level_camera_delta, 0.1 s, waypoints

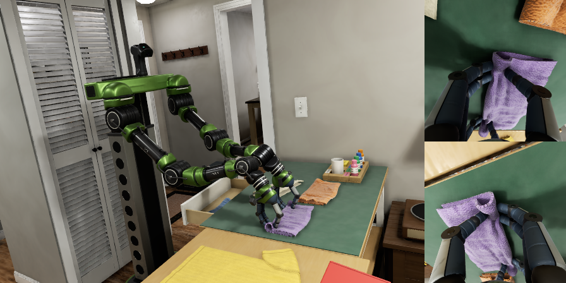R 151 598 1149, 6 100 -6, -71 8 70, 17, tips 0 -22 146, 12 11 147, -12 14 147. L 244 598 1290, 7 100 -3, 89 -7 -45, 20, tips 0 25 146, 12 -12 147, -12 -12 147. Base. Camera 1437, -3 22 98, 99 12 0

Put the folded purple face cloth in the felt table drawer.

R500502500500500501483t500502499i500493500m500493500 L500502500500500501493t500500501i500508500m500507500 B500500500
